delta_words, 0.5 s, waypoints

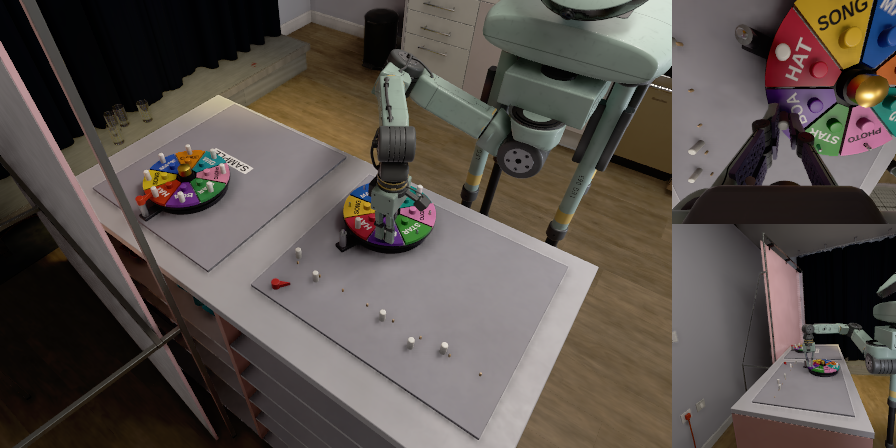R 110 775 716, 0 100 0, 54 0 84, 11. Base. Camera 855, -1 72 69, 100 1 0

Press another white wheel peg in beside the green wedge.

R up 1 tipaway 0 open 15 B500500500
